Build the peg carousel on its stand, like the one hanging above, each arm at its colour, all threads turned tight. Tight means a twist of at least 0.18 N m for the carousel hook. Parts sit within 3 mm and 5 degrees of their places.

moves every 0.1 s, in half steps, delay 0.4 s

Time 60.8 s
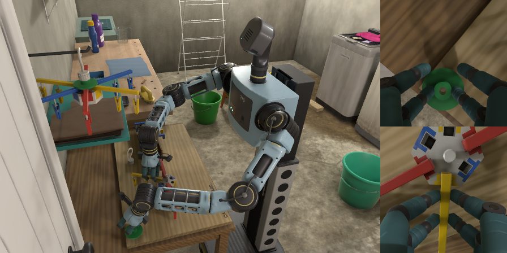C533 R462718484500600500482500402008t519490631i519514631m481512631r481488630e483658558 L448726428466591524556500583033t519525631i519476631m481480633r481518633e543673414

R495436568500490500500
R492452602500486500500i500499500e485480595
R490472632500482500500e493486626
R489486652500478500500e504488639
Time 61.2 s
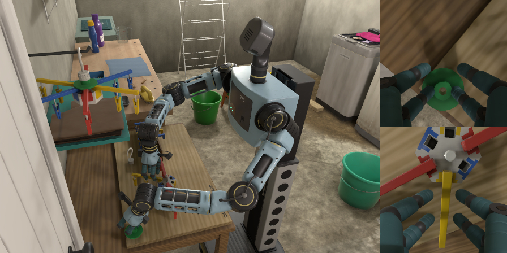C533 R462714485500600500482500402032t519477631i519525631m481523631r481477631e483656559 L448726428466591524556500583033t519525631i519476631m481480633r481518633e543673414

R490496660502478498500
R490500664502476498500
R490502664502476498500
R490500664502476498500
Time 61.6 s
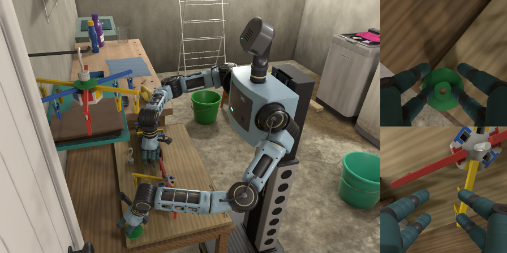C533 R460705498499600499489499401035t519475631i519526631m481525631r481474631e480653573 L448726428466591524556500583033t519525631i519476631m481480633r481518633e543673414

R490500664502478498500
R490500662502478498500
R490504662502476500500
R488508660502476500500
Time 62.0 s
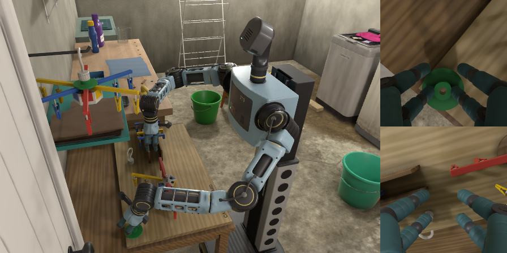C533 R458704528499600499504499400035t519475631i519526631m481525631r481474631e487651604 L448726428466591524556500583033t519525631i519476631m481480633r481518633e543673414

R491520646502478500500
R493530624502482500500
R496534586502488500500
R498528554
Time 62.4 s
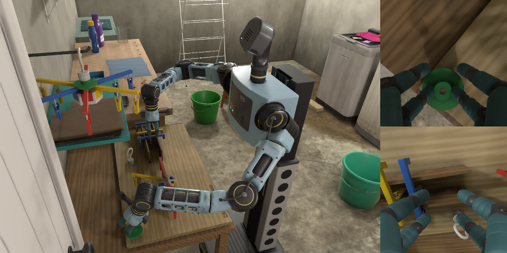C533 R456704552499600499516499401035t519475631i519526631m481525631r481474631e496648618 L447726428466591524556500583033t519525631i519476631m481480633r481518633e543673414

R500518524
R501506510502498500500
hold
hold
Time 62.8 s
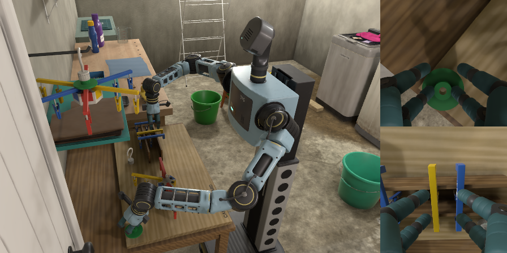C533 R454709574499600499527499404035t519475631i519526631m481525631r481474631e508645629 L448726428466591524556500583033t519525631i519476631m481480633r481518633e543673414

hold
hold
hold
R502500496
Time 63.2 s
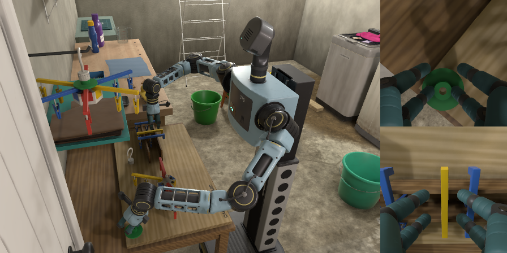C533 R454711577500600500528500404035t519475631i519526631m481525631r481474631e509645630 L447726428466591524556500583033t519525631i519476631m481480633r481518633e543673414

R502498494
hold
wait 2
R502508500t500504500i500495500m500496500r500504500
R500516500500502500500t500505500
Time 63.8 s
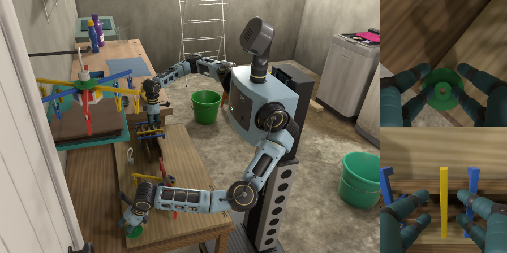C533 R454711577500600500529500404035t519475631i519526631m481525631r481474631e509645630 L447726428466591524556500583033t519525631i519476631m481480633r481518633e543673414

R500532500i500495500m500496500
R500542498t500505500i500495500m500496500r500504500
R502542498t500505500i500495500m500496500
R502532500t500505500i500495500m500496500r500504500
R502518500t500505500i500495500m500496500r500504500
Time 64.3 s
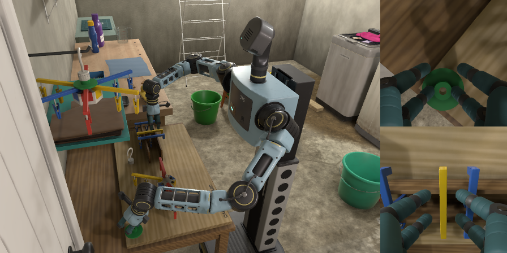C533 R454712576500600500528500404027t519478631i519522631m481522631r481477631e508646629 L448726428466591524556500583033t519525631i519476631m481480633r481518633e543673414

R502508500t500505500i500495500m500496500
Rt500505500i500495500m500496500r500504500
Rt500505500i500495500m500496500
Rt500499500i500500499m500496501r500504501
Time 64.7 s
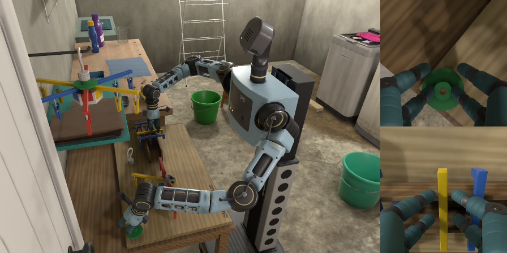C533 R454719576500600500528500404017t519483631i519517631m481519631r481481631e508647629 L447726428466591524556500583033t519525631i519476631m481480633r481518633e543673414

Ri500500499m500496500
R502492500m500495500r500504500
R502482500t500505499i500493498m500494498r500505498
R502458500t500513495i500482492m500483492r500517492
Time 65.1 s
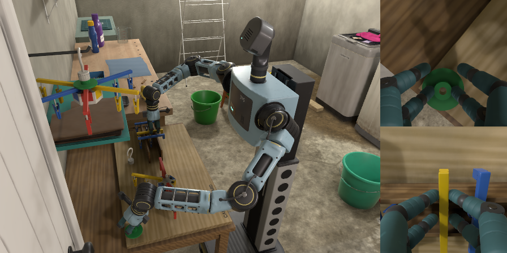C533 R454720576500600500528500404009t519488632i519513632m481514631r481485631e508648629 L448726428466591524556500583033t519525631i519476631m481480633r481518633e543673414

R502428498t500520490i500472485m500473484r500528484e500476504
R502404496500498500500t500520489i500470482m500470481r500530482
R505390492500496500500
R512400477500484500500i500470482m500471482
